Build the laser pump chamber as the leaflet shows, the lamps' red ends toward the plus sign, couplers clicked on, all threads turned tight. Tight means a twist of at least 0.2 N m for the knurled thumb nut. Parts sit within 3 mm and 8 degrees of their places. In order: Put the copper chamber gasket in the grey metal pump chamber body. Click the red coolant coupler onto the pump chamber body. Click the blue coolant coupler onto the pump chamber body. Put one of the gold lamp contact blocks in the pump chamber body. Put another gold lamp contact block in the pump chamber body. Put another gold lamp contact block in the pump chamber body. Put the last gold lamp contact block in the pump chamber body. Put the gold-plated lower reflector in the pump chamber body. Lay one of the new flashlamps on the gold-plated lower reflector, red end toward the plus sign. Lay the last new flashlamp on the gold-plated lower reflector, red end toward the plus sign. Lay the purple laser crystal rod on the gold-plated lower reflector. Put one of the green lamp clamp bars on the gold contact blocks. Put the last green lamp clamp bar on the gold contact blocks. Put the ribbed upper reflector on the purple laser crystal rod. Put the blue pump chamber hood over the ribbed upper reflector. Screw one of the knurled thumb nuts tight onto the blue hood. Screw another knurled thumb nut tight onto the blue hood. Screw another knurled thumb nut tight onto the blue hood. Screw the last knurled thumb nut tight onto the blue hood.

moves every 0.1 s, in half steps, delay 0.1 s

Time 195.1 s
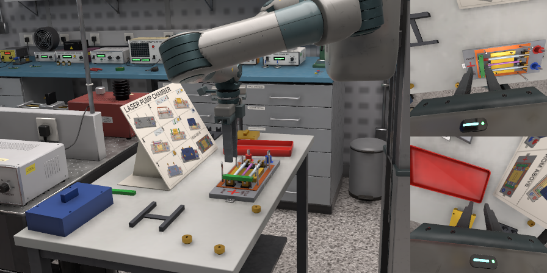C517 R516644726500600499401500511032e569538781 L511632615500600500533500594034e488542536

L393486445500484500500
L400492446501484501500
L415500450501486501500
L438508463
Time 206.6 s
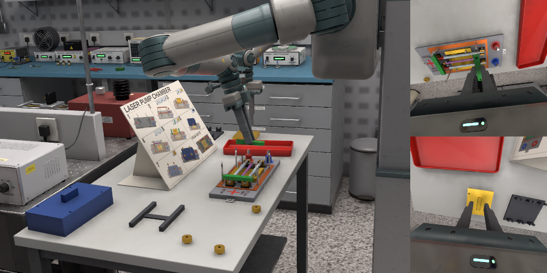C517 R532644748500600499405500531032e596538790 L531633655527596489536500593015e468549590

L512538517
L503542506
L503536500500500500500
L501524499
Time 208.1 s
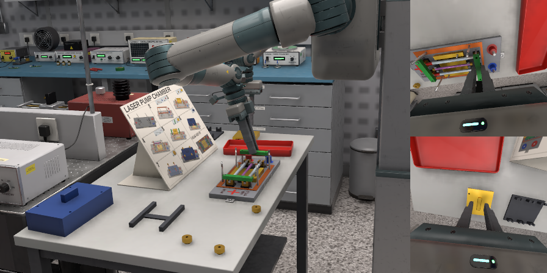C517 R532644748500600499405500531032e596538790 L533643658528596489536500593015e471555596

L501512496
L500512497
L500512497
L500512497
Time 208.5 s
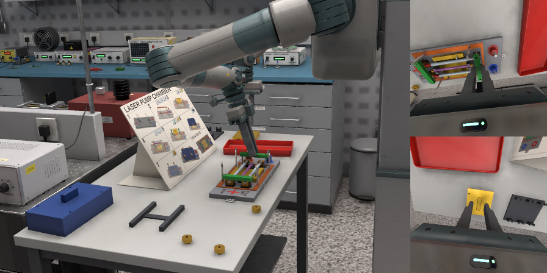C517 R532644748500600499405500531032e596538790 L533645658527596490536500593015e471557595

L501512499
L501514499
L501514499
L501514496
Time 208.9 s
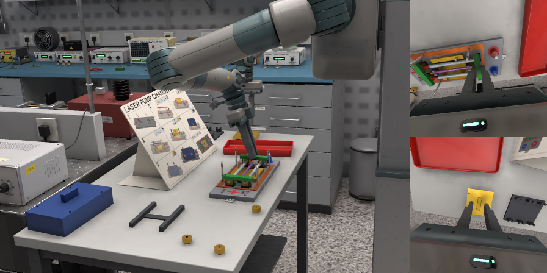C517 R532644748500600499405500531032e596538790 L533648658527596490536500593015e472558595

L501512496
hold
L501498499
hold
hold
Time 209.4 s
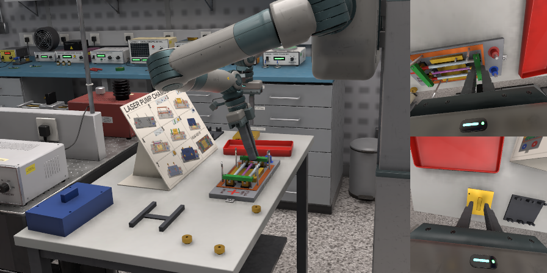C517 R532644748500600500405500531032e596538790 L533648658527596490536500593015e472559595

hold
hold
hold
R502506504 L500498497500500500510
R502516507 L500498497500500500509
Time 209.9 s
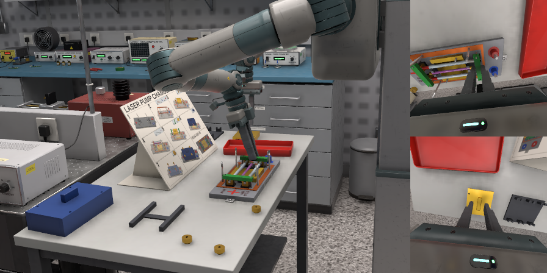C517 R532644748500600500405500531032e596538790 L533648658527596490536500593015e472559595

R500528508501498499500
R500534506
R501536501
R501536499 L503500497
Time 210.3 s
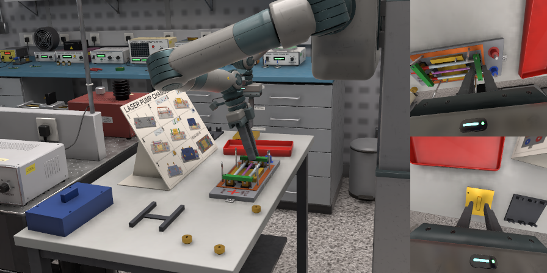C517 R532648749500600500405500531032e595540790 L533648658527596489536500593024e472559595

R501528499
R501520499
R503510497
hold
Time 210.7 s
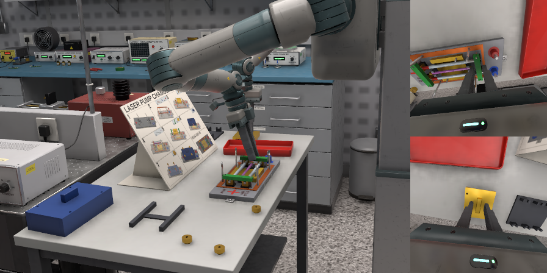C517 R532653749501600500405501530032e594543789 L533648658527596490536500593024e472559595

hold
hold
R501498499
hold
hold
L500500497
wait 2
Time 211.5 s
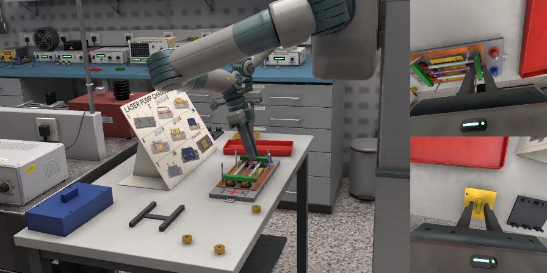C517 R532654749500600500405500530032e594543789 L533648658527596489536500593024e472559595

R500498497501500501475
hold
hold
hold
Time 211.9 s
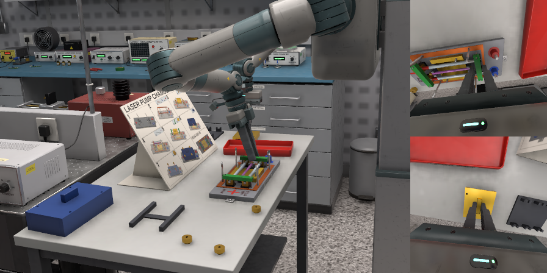C517 R532654749500600500405500530013e594543789 L533648658527596489536500593024e472559595

R501490496500500500500 L501488499
R501476496 L500472497
R500460483 L500448497
R499448463 L500428497
R496442435e470484496 L497422497
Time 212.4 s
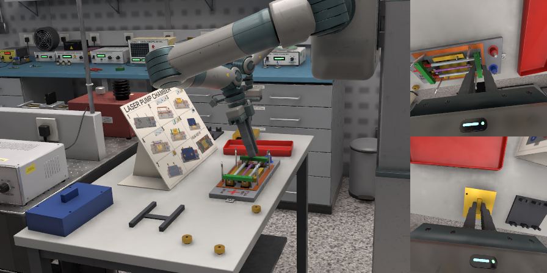C517 R532651748500600500405500530013e594542789 L533644658527596489536500593024e471557595

R492444404e450490491 L491428492501502499500
R490448380e429502482 L473442482503506500500
R491454364e412508474 L448452470504512501500
R492460357e400514466 L423464457506516503514
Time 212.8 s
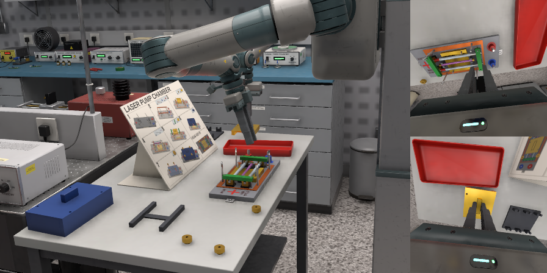C517 R531642734500600500405500530013e588540788 L530633657527596490538499593024e469550593

R492464354500502500500e391518457 L400472446507522504500
R494466353e386520449 L382480438509526505500
R496466353e384526439 L372486431511530505500
R499466353499502501500e381524428 L370492428511532505500
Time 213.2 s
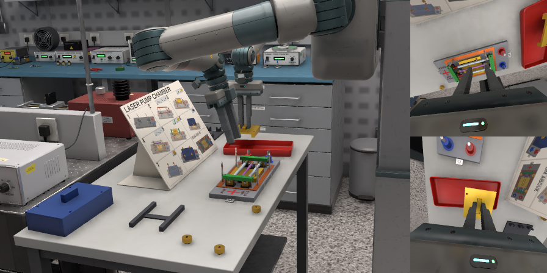C517 R529637711500600501405500531013e571543782 L514629649524597491548496587038e466543581

R501468351500504500500e378526419 L368496427511536505500
R501470351e376524410 L370498428511540505500
R498472352500504500500 L370500428511544505500
R496474353 L374502429511546505500
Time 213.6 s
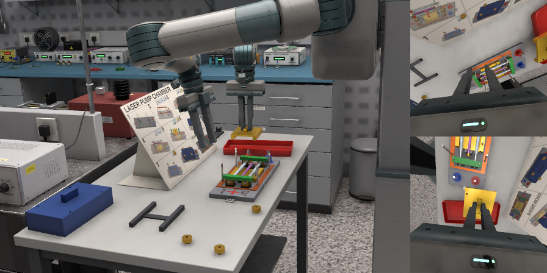C517 R529632688500600501406500533013e552547769 L493628637520598493565492576038e465538564

R494474353499504501500 L379502429511548505500
R491476353 L385502432510550507500e511484436
R488478353 L392504436509552505500e510486449
R487482357499502501500 L395504439509552505500e510490454
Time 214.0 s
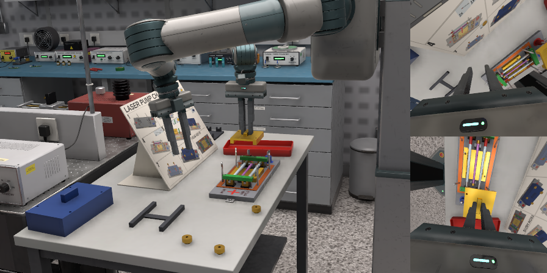C517 R528629664500600501406500535013e534552750 L473629626516599495583490555038e467535550

R487488363 L397506440509552505500e510496460
R489500381499502501500 L394504440509550505500e510498463
R491514405 L390504439509550505500e508496472
R494530436 L385502438509550505500
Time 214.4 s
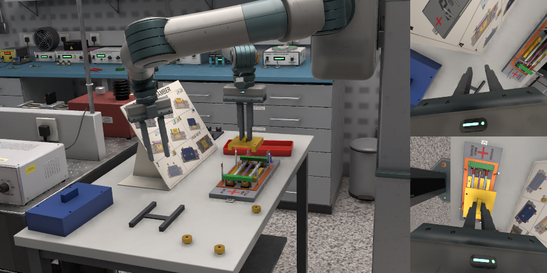C517 R525628643500600501407499536013e521555729 L456630616512599496595489530038e469534543

R498546468 L381502436507552507500
R500554486 L377500435507552507500
R501554496 L374498432506550508500
R503542500 L371498430506546508500
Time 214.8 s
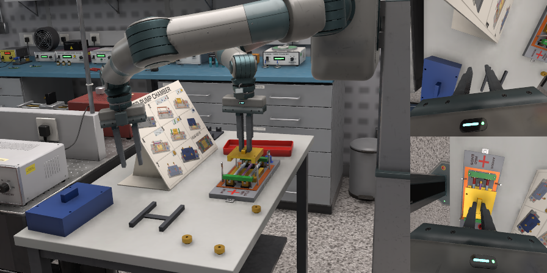C517 R524635637499600500407499536013e520560721 L437631606509600498600491502038e470533539

R503524500 L368496430506544508500
L368496432504542510500
L373496437503540508500
L384498442503536508500
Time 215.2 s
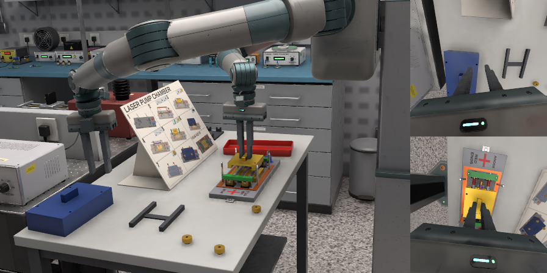C517 R524640637499600500407499536013e521564721 L415631595505600499597495477038e470535538

L398500450503530508500
L421504461502524507500
L444508472500518506500
L466508484
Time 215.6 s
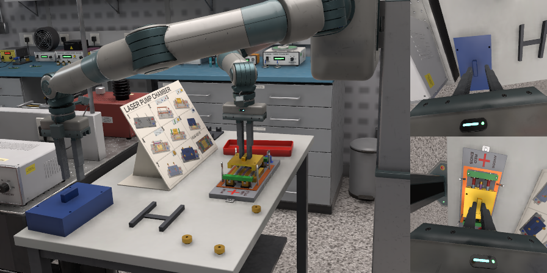C517 R524640637499600500407499536013e521564721 L399631587502600501592498462038e469538544

L484504490500506503500
hold
hold
hold
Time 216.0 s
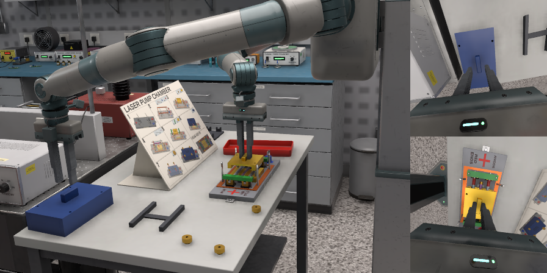C517 R524640637499600500407499536013e521564721 L396632585501600501591499458038e468539547

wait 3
R503498503 L504496504
R503498506500502500500 L506496506
L506494506
hold
R503498503500500500500
